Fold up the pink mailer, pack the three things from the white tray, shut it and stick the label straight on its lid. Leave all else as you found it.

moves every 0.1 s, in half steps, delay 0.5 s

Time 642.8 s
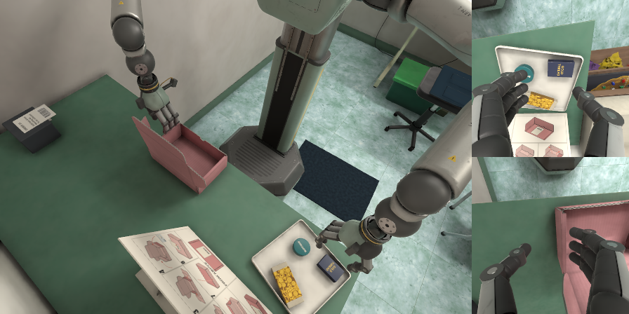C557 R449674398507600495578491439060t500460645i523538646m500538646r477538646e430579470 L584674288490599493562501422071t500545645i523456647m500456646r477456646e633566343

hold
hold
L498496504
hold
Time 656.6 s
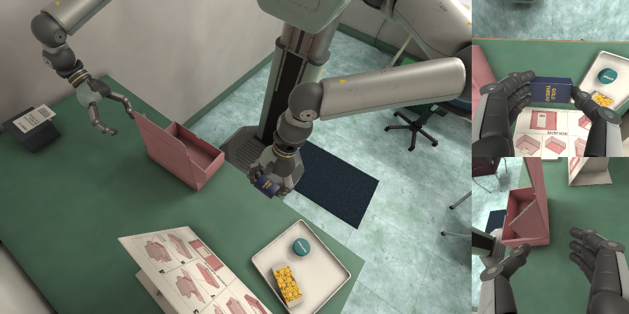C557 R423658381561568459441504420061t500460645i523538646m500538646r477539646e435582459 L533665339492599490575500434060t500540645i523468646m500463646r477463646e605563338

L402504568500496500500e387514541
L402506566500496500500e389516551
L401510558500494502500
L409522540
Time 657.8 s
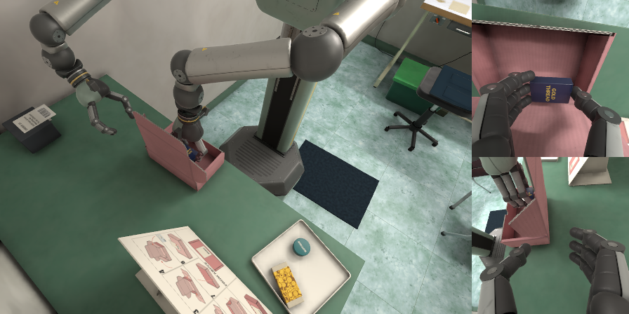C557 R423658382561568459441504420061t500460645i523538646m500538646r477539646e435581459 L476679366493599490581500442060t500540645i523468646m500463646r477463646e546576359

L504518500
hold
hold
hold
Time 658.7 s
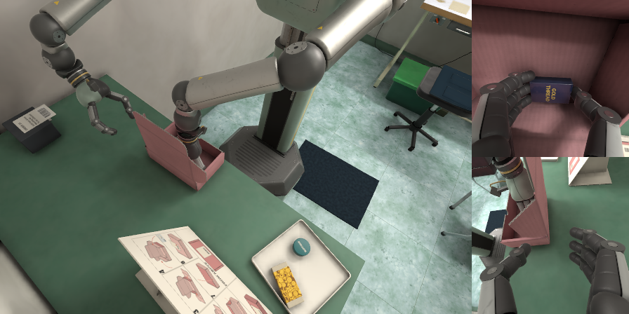C557 R423658382561568459441505420061t500460645i523538646m500538646r477539646e435581459 L475695364493599490581500442060t500540645i523468646m500463646r477463646e544585363

L504498500
hold
Lt500494500i500502500m500504500r500504500
Lt500499500i500501500m500501500r500501500
Lt500501500i500499500m500499500r500499500
hold
Lt500501500i500498500m500499500r500499500
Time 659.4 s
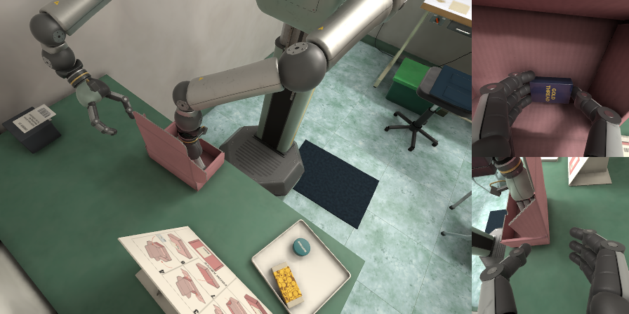C557 R423658382561568459441504420061t500460645i523538646m500538646r477539646e435581459 L476694364493599490581500442061t500541645i523467646m500462647r477463647e544585363

Lt500501500m500498500r500498500
Lt500505500i500495500m500495500r500495500
Lt500506500i500489500m500495500r500494500
Li500490500
Lt500503500
L502494500r500499500
L502486500t500499500i500499500
L504472502
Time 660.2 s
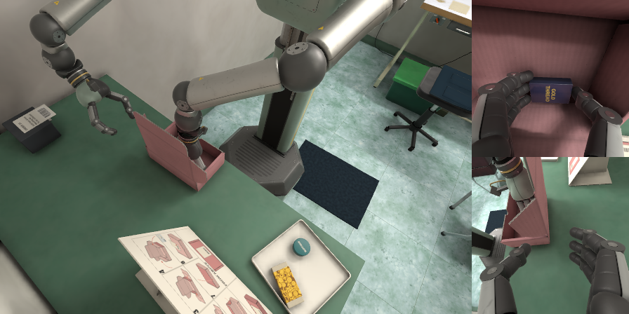C557 R423658382561568459441505420061t500460645i523538646m500538646r477539646e435581459 L476695364493599490581500442067t500544645i523464646m500459647r477460647e545585363

L504454502
L508442504t500499500
L516432512
L531428521
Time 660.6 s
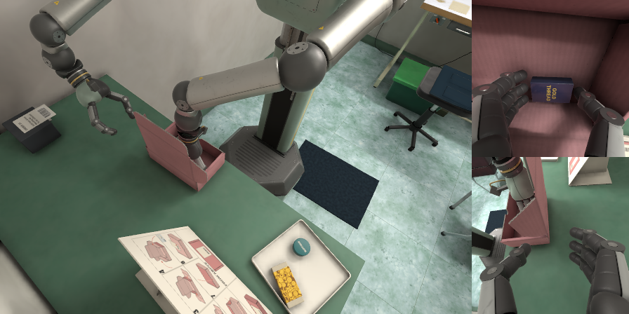C557 R423658382561568459441505420061t500460645i523538646m500538646r477539646e435581459 L476693364493599490581500442073t500547645i523456646m500456647r477456647e545584363

L545426527e529454471
L566436512500502498500
L590454482502504496500
L605474450504506496500
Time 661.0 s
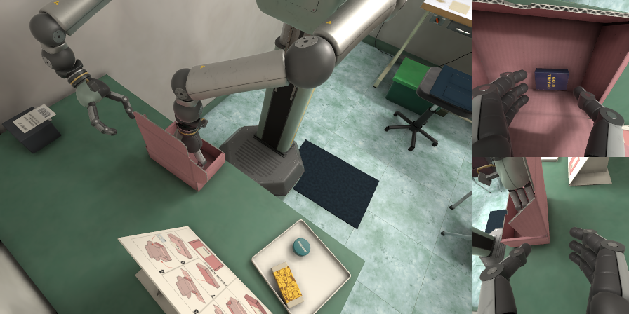C557 R423658382561568459441505420061t500460645i523538646m500538646r477539646e435581459 L477682365492599490581500442072t500546645i523456646m500456647r477456647e547578359

L614486429504506496500
L616492421504506496500e611484455
L612492421504506496500e609480465
L610494419504506496500
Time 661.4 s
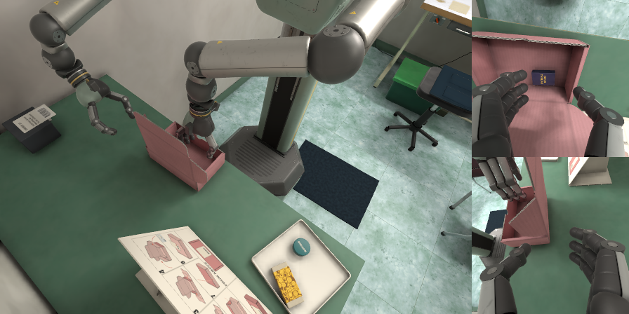C557 R423658382561568459441504420061t500460645i523538646m500538646r477539646e435581459 L490668367493599490580500440072t500546645i523456646m500456647r477456647e559569350

L604496414504506496500
L602498406504508496500
L594500402502508496500e582492496
L592502398502506496500e566490500
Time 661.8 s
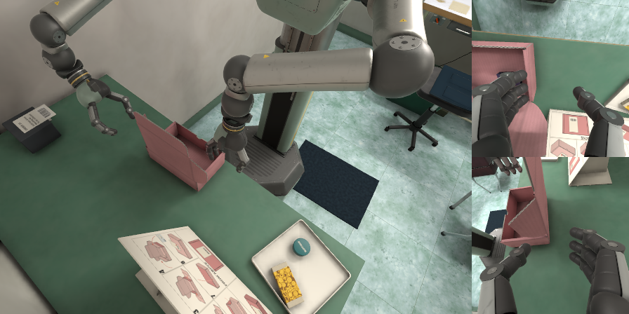C557 R423658381561568459441505420061t500460645i523538646m500538646r477539646e435581459 L515666351495600493577500437072t500546645i523456646m500456647r477456647e584565340

L586502398504506498500
L586504398504506498500
L586510402502506496500
L576524414
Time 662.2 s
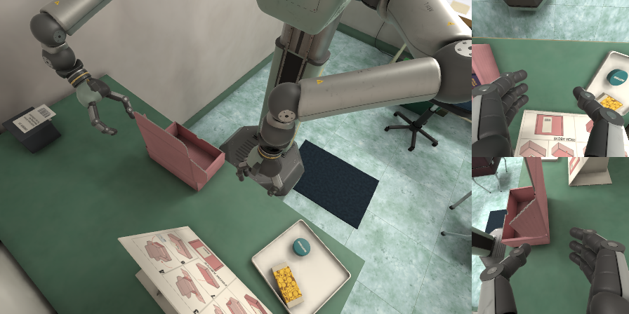C557 R423658382561568459441505420061t500460645i523538646m500538646r477539646e435581459 L537666331497600496574500432072t500546645i523456646m500456647r477456647e606564338

R504498504 L561548437500502498500
L541556465
L526544481498502500500
L514524492e490510496
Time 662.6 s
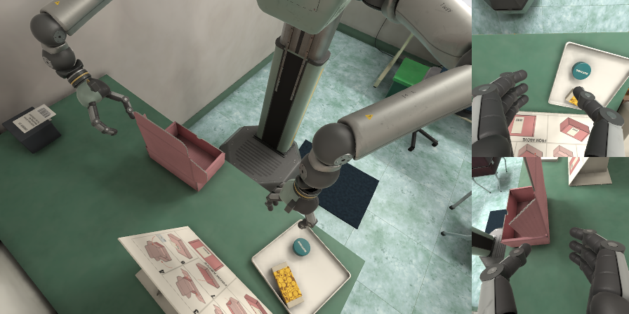C557 R423658382561568459441505420061t500460645i523538646m500538646r477539646e435581459 L553667311499600499571501430072t500546645i523456646m500456647r477456647e615563339

Le490500498
hold
hold
hold
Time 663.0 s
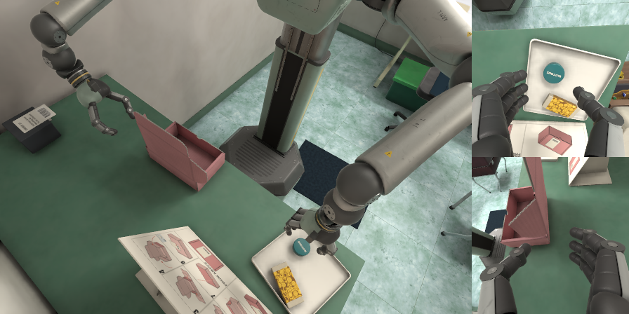C557 R423658381561568459441505420061t500460645i523538646m500538646r477539646e435581459 L565677299500600500570501428072t500546645i523456646m500456647r477456647e617568339

hold
hold
L498498504
hold
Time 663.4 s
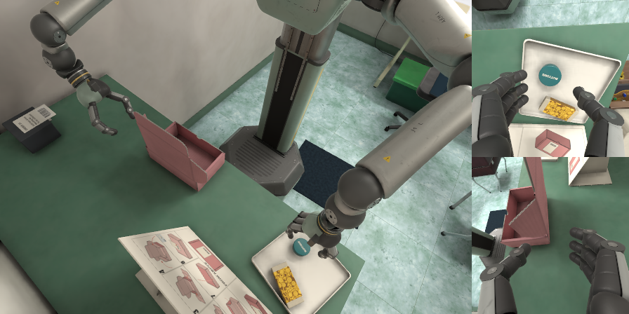C557 R423658381561568459441504420061t500460645i523538646m500538646r477539646e435581459 L567679298500600500569500428072t500546645i523456646m500456647r477456647e617569339

L498498504
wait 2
L502506502t500499500i500502500m500501500r500501500
L502516504t500495500i500504500m500504500r500504500
L504530504500500498500t500496500i500502500m500502500r500502500
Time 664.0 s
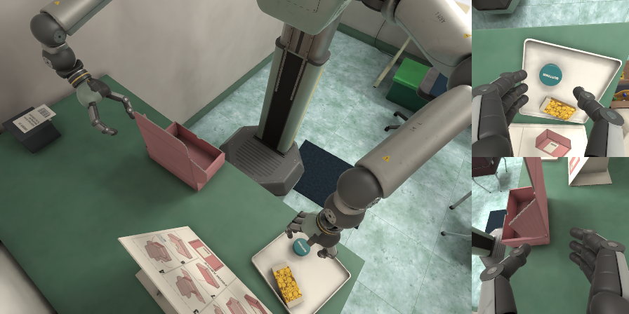C557 R423658381561568459441504420061t500460645i523538646m500538646r477539646e435581459 L566679299500600500570500428072t500546645i523456646m500456647r477456647e617569339

L504540504t500499500
L502540504500498500500t500499500
L502536504t500496500i500503500m500502500r500502500
L500532504t500499500i500502500m500501500r500501500
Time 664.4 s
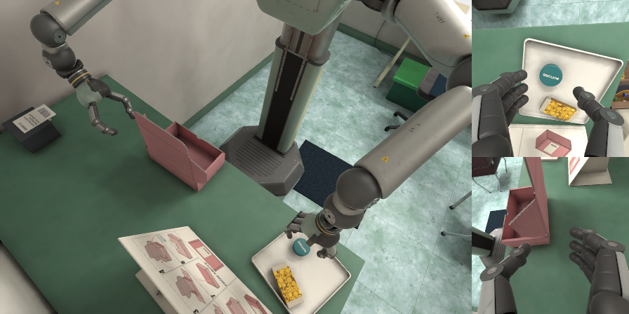C557 R423658381561568459441504420061t500460645i523538646m500538646r477539646e435581459 L566681299500600500570500428071t500546645i523457646m500457647r477457647e616570339

L500528502t500497500m500502500r500502500
L500518502t500499500m500501500r500501500
L502510502t500499500
Lt500501500
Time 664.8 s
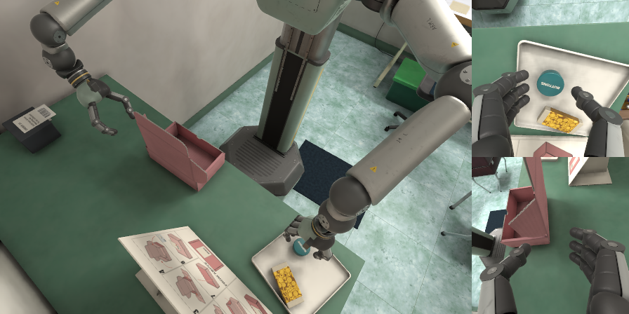C557 R423658381561568459441505420061t500460645i523538646m500538646r477539646e435581459 L567690299500600500570500429067t500543645i523458646m500458647r477458647e613575339

L502500502
hold
hold
Lt500496500i500504500m500504500r500504500
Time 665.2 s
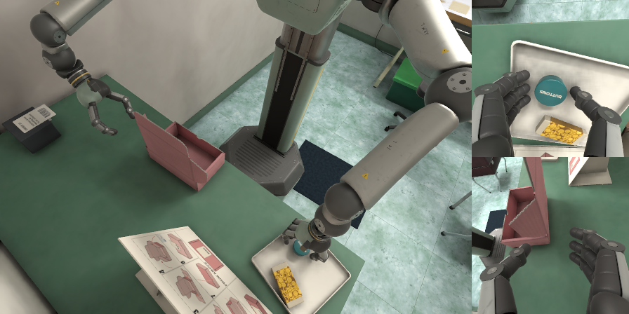C557 R423658381561568459441505420061t500460645i523538646m500538646r477539646e435581459 L567695299500600500570500429064t500541645i523460646m500460647r477460647e612577339

Lt500495500i500505500m500505500r500505500
hold
Lt500495500i500505500m500505500r500505500
Lt500495500i500505500m500505500r500505500
Lt500495500m500505500r500505500
Lt500495500i500505500m500505500r500505500
Lt500495500i500504500m500505500r500505500
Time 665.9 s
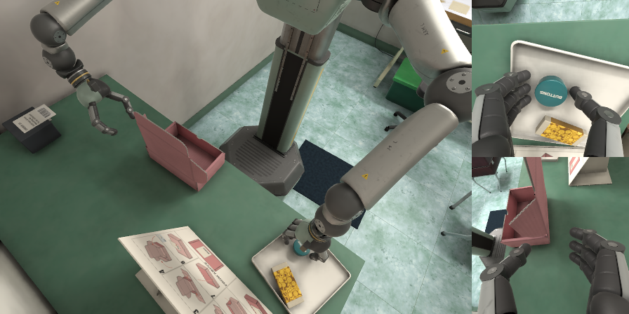C557 R423658382561568459441505420061t500460645i523538646m500538646r477539646e435581459 L567695299500600500570500429061t500540645i523462646m500461646r477462647e612577339

Lt500495500i500504500m500505500r500505500
Lt500499500i500504500m500499500r500505500
Li500504500r500505500
Lt500501500i500504500r500505500
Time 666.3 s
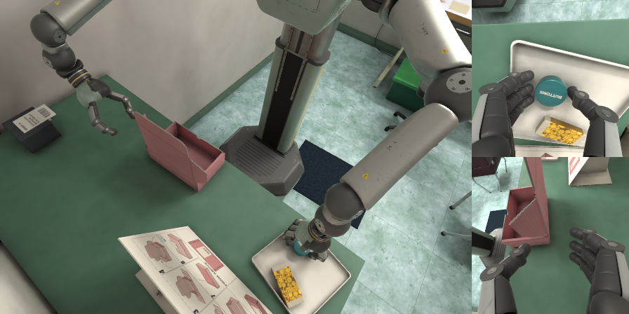C557 R423658382561568459441504420061t500460645i523538646m500538646r477539646e435581459 L567695299500600500570500429051t500535645i523467646m500466646r477467647e612577339

Li500504500r500505500
Li500504500r500501500
Li500504500
Li500504500r500499500
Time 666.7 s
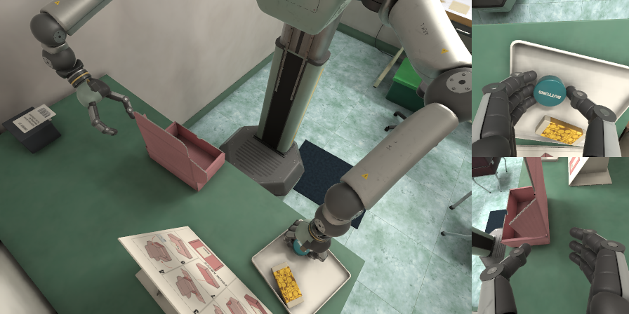C557 R423658382561568459441504420061t500460645i523538646m500538646r477539646e435581459 L567695299500600500570500429048t500533645i523471646m500468647r477472647e612577339

Li500504500
Li500504500
Li500504500
Li500504500
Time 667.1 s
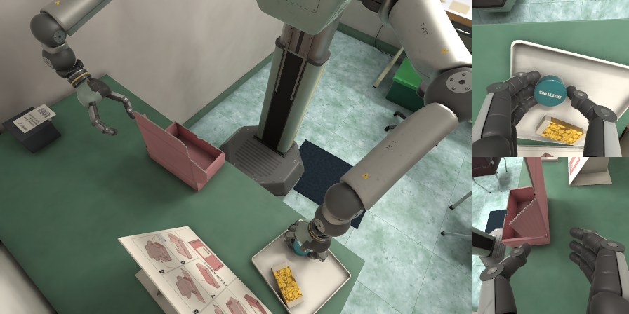C557 R423658382561568459441504420061t500460645i523538646m500538646r477539646e435581459 L566695299500600500570500429050t500534645i523477646m500467646r477475647e612577339

Lt500497500i500499500m500501500r500501500
Lt500493499i500501500m500503500r500503500
Lt500489498i500503499m500505500r500505499
Li500504499r500506499
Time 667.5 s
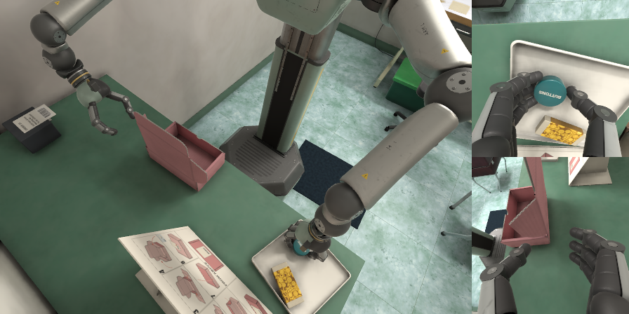C557 R423658382561568459441504420061t500460645i523538646m500538646r477539646e435581459 L567695299500600500570500429050t500534645i523480646m500467646r477474647e612577339

L502498504t500490497i500506498m500506499r500507498
L502492504t500490498r500508498
L500478502
L500462502i500505499
L500444504
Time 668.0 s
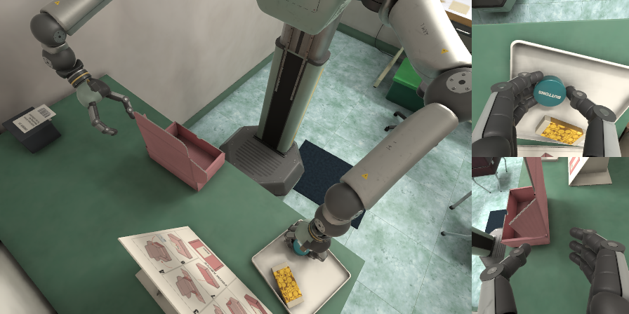C557 R423658382561568459441504420061t500460645i523538646m500538646r477539646e435581459 L567695299500600500570500429046t500532645i523480646m500468647r477474647e612577339

L498426504
L494414508e510452498
L490408514e510450500
L475420533
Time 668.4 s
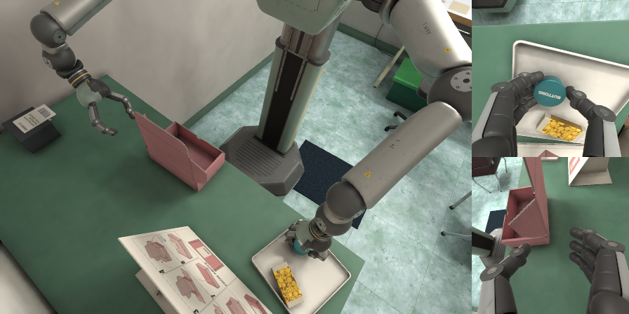C557 R423658381561568459441505420061t500460645i523538646m500538646r477539646e435581459 L566691299500600500570500429046t500532645i523481646m500468646r477475647e614575339

L451444561502496498500
L434468582502494498500
L422484594500494500500
L422494598500496500500e446498495
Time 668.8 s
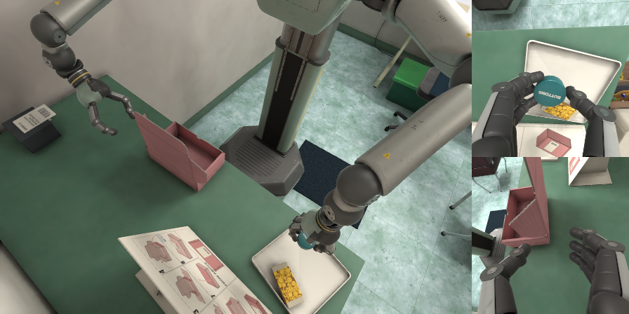C557 R423658381561568459441505420061t500460645i523538646m500538646r477539646e435581459 L565673300500600499570500429046t500532645i523481646m500468646r477475647e618565339

L420496600500496500500
L422496594500494500500
L420500594502494500500
L418500590502494500500
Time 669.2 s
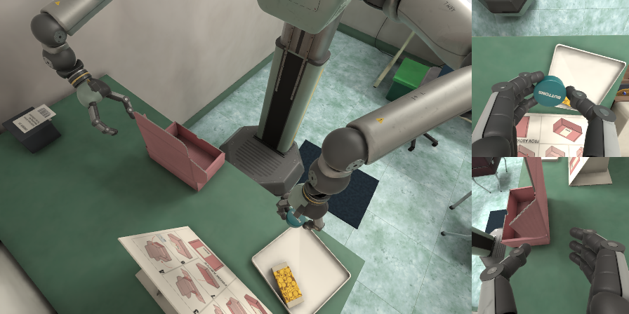C557 R423658381561568459441505420061t500460645i523538646m500538646r477539646e436581459 L552665316500600500573499431046t500532645i523481646m500468646r477475647e615563339

L412502588502494500500e402508510
L410502584500494502500e400504516
L406504582500496502500e393502527
L406504578500496500500e391494533
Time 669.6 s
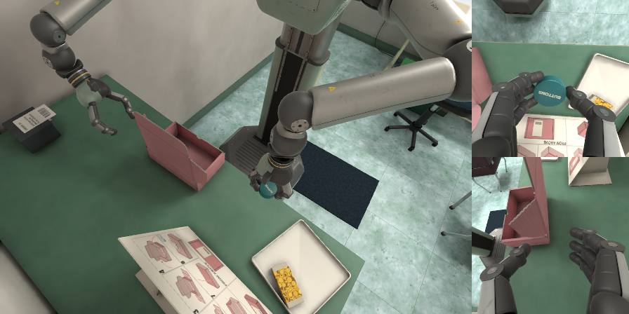C557 R423658382561568459441504420061t500460645i523538646m500538646r477539646e435581459 L534665336501600499575499434046t500532645i523481646m500468646r477475647e601563338

L404504576500494500500e387500545
L404504576500494502500e395508550
L404506576502494502500
L421522562
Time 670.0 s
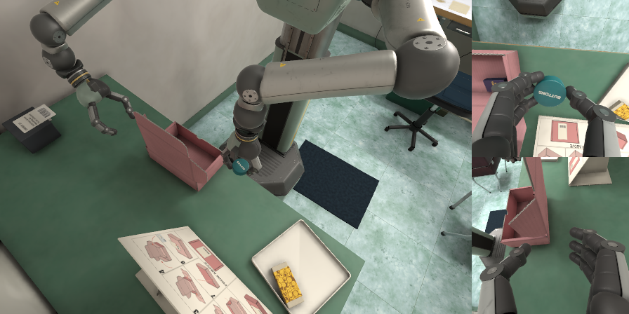C557 R423658382561568459441505420061t500460645i523538646m500538646r477539646e435581459 L514666354500600500578499437046t500532645i523481646m500468646r477475647e579564341

L449548543500498500500
L476566521
L492572506
L502570498
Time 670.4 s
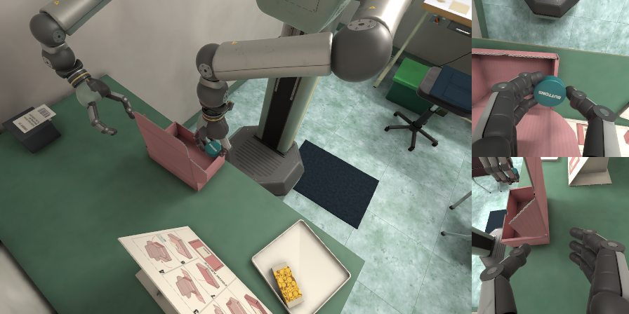C557 R423658382561568459441504420061t500460645i523538646m500538646r477539646e435581459 L495667368501600500580499440046t500532645i523481646m500468646r477475647e561564348

L504566500
L504556500
L504546500
L502530502
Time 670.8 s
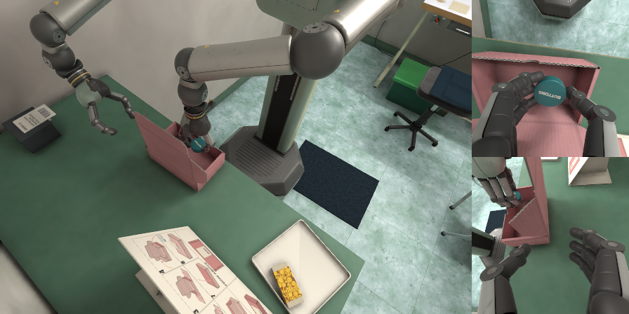C557 R423658382561568459441504420061t500460645i523538646m500538646r477539646e435581459 L484681376501600500581499442046t500532645i523481646m500468646r477475647e547575359

hold
hold
hold
hold
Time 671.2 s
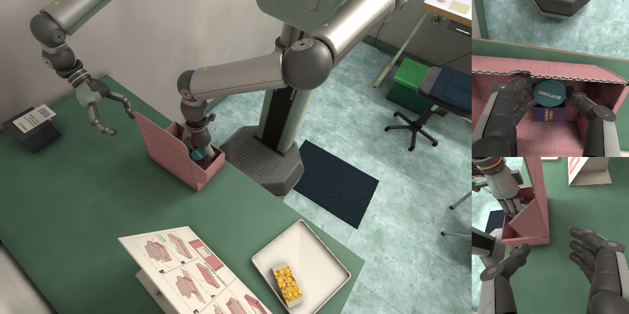C557 R423658382561568459441504420061t500460645i523538646m500538646r477539646e435581459 L484694376501600500581499441046t500532645i523481646m500468646r477475647e545583362

Lt500490498r500506499
Lt500495499i500502499m500502499r500503499
Lt500501500i500499500m500499500r500500501
Lr500499500
Lt500501500i500499500m500499500
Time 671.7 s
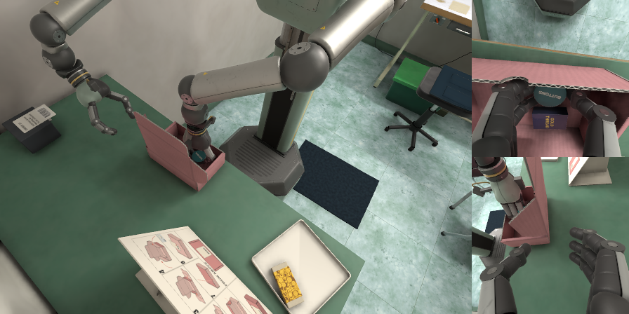C557 R423658382561568459441505420061t500460645i523538646m500538646r477539646e435581459 L484695376501600500581500441046t500532645i523481646m500468646r477476646e545584362

L502500500i500499500m500499500r500499500
Lt500501500i500498500m500498500r500498500
Lt500505500i500493500m500495500r500493500
Lt500509500i500485500m500492500r500486500
Lt500510500i500480500r500484500
Lt500506500i500481500r500486500
Lt500502499i500485499r500490499
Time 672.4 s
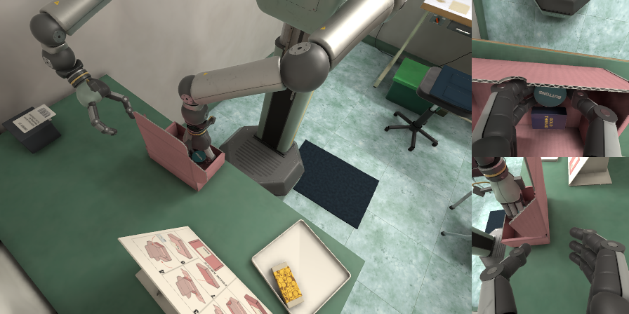C557 R423658382561568459441504420061t500460645i523538646m500538646r477539646e435581459 L484695376501600500581500441050t500534645i523480646m500467646r477474646e545584362

Lt500498500i500495500m500502500r500497500
Li500503500m500501500r500502500
Lt500494499i500508500m500503500r500506500
Lt500491499i500509500m500505500r500508500
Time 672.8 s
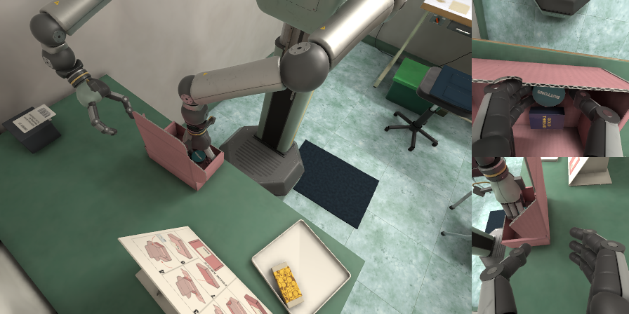C557 R423658382561568459441504420061t500460645i523538646m500538646r477539646e435581459 L484695376501600500581500441061t500540645i523469646m500461646r477465646e545584362

Lt500490499i500508500m500506500r500507500
L504494500t500502501i500499501m500502501r500501501
L504486500
L502470500
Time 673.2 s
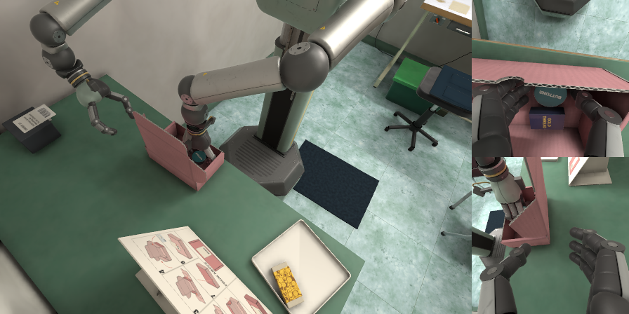C557 R423658382561568459441504420061t500460645i523538646m500538646r477539646e435581459 L484695376501600500581500441063t500541645i523459646m500460646r477458646e545584362

L502456502t500503500m500499500r500499500
L504442502
L506432500
L512424494
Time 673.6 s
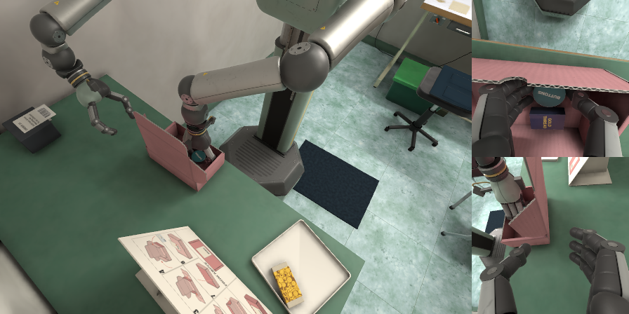C557 R423658382561568459441504420061t500460645i523538646m500538646r477539646e435581459 L484695376501600500581500441051t500533644i523466646m500464646r477465646e546584362

L522418487500504500500
L543430469500524500500
L571456446500550500500e563450455
L592474426500568500500
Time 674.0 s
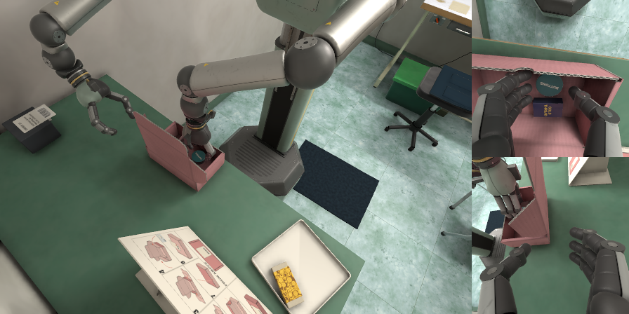C557 R423658382561568459441505420061t500460645i523538646m500538646r477539646e435581459 L484684376501600500581500441058t500539645i523462647m500463647r477463647e548577358

L602486420500576500500
L602492418500576500500
L598494416500576500500
L592494410498578498500e584470478
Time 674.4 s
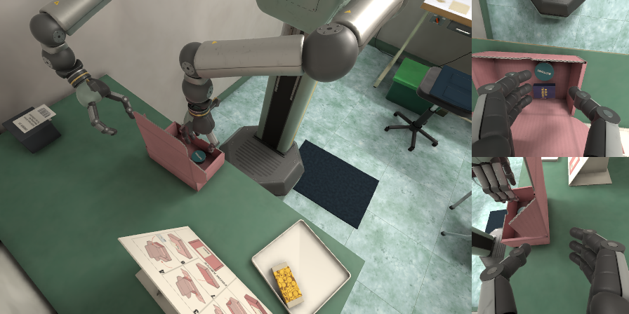C557 R423658382561568459441505420061t500460645i523538646m500538646r477539646e435581459 L491669371500600500573500432059t500539645i523462647m500463647r477462647e558566350

L582496402498576498500e570474486
L572496394500574500500e556478493
L561498387500572500500e548496493
L551500381498570500500e528508495
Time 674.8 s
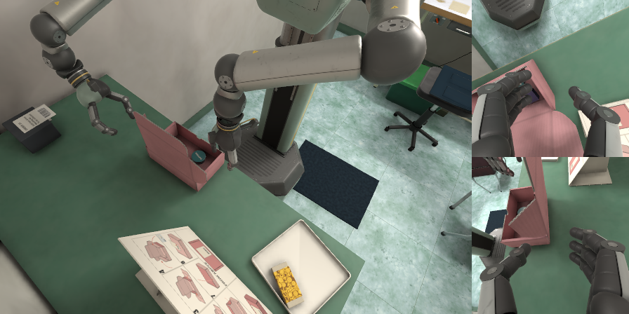C557 R423658381561568459441505420061t500460645i523538646m500538646r477539646e435581459 L510666356500600500532500405059t500539645i523462647m500463647r477462647e574560343

L547502379498566500500e516522496
L541502381498564500500e506534496
L541500381498564500500e488532498
L543506387498562500500e472530501
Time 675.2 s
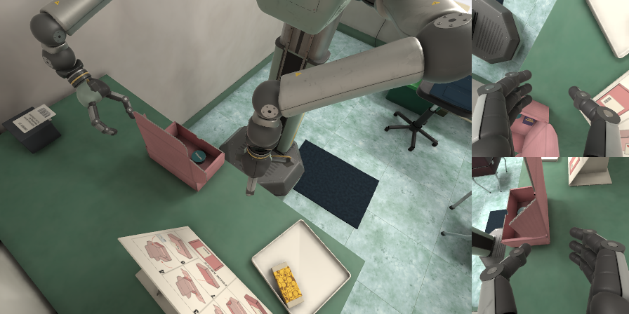C557 R423658382561568459441504420061t500460645i523538646m500538646r477539646e435581459 L528666335500600500476500403059t500539645i523462647m500463647r477462647e591555339

L543512389498560500500e456542503
L544532413496544500500e458554503
Re502500498 L541552443496522500500e464564505
L531554471498508500500
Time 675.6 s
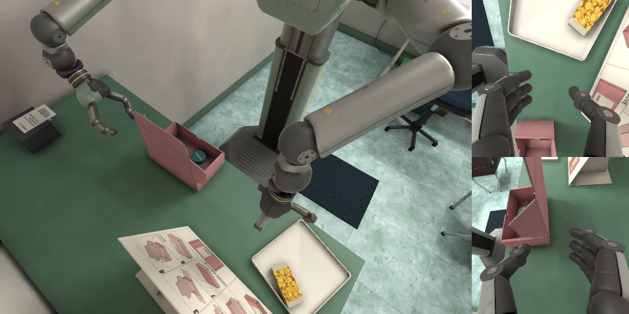C557 R423658381561568459441504420061t500460645i523538646m500538646r477539646e435582459 L540667305500600501428500430059t500539645i523462647m500463647r477462647e597560338

L522540485
L510514494
hold
hold
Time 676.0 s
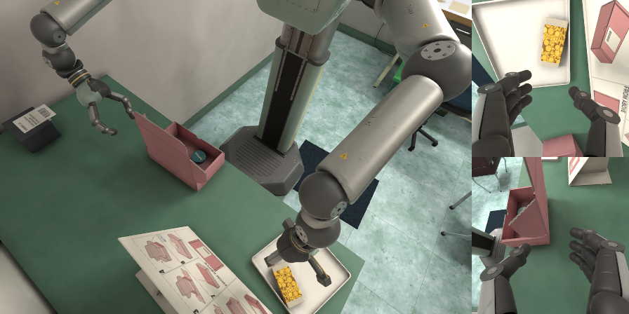C557 R423658381561568459441505420061t500460645i523538646m500538646r477539646e435581459 L549672284500600500408500460059t500539645i523462647m500463647r477462647e590570339

hold
hold
hold
L502498506
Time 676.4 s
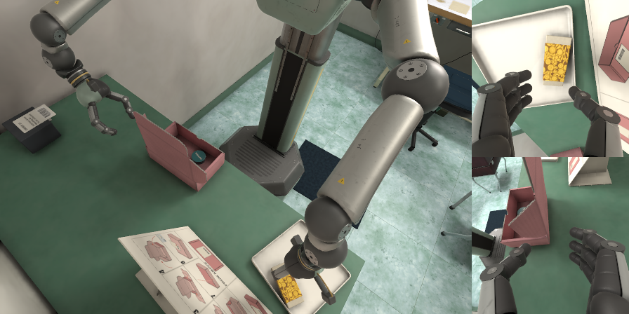C557 R423658381561568459441504420061t500460645i523538646m500538646r477539646e435581460 L553680280500600500407500463059t500539645i523462647m500463647r477462647e589574339

hold
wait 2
L500504502t500502500i500498500m500498500r500498500
L498512500
L494526498500502500500
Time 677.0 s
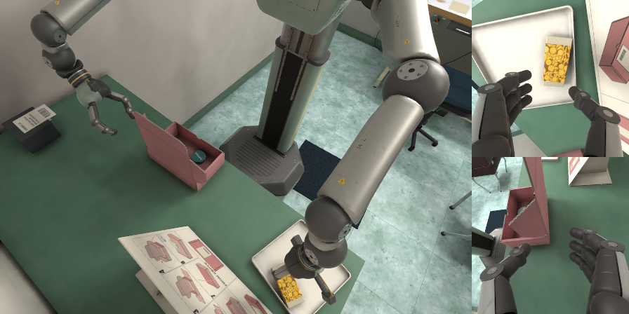C557 R423658381561568459441505420061t500460645i523538646m500538646r477539646e435581460 L553680280500600500407500462059t500539645i523462647m500463647r477462647e589574339

L494536496
L496534498
L500528502
L502524504
L502518506
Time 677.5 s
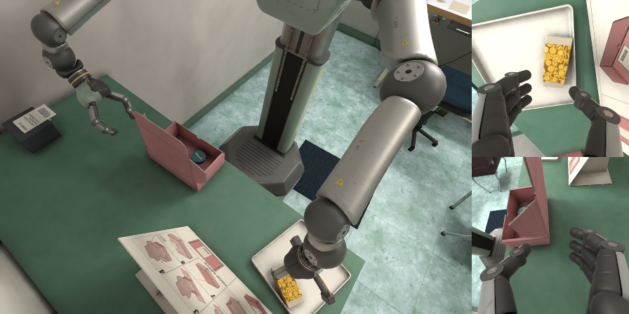C557 R423658382561568459441504420061t500460645i523538646m500538646r477539646e435581460 L552682280500600500407500462061t500540645i523461647m500461647r477461647e586578340

L502512506
L502506504
L502502506
hold
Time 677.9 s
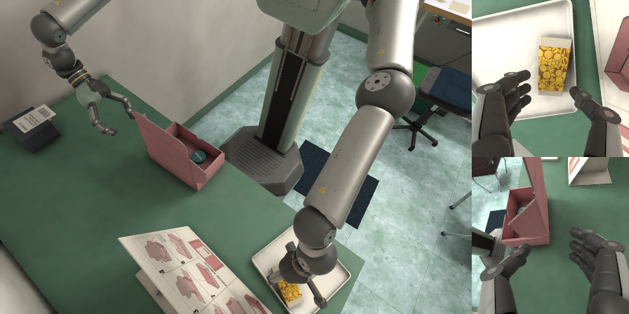C557 R423658381561568459441505420061t500460645i523538646m500538646r477539646e435581460 L551689279500600500407500463062t500541645i523461647m500461647r477461647e580583342

L506498506
L508498508
L514498510
L516496510
